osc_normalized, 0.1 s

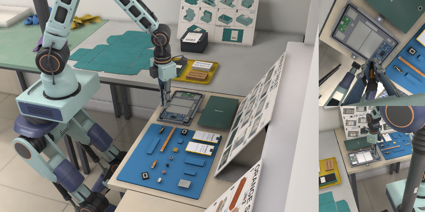R 415 124 844, -1 -1 -100, 78 -63 -1, 11. Base. Camera 889 -959 1642, -35 75 -57, 93 37 -8

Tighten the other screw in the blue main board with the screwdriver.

[0.002, -0.003, 0.000, -0.001, 0.001, -0.332, 0.91, 0.000, 0.000, 0.000]
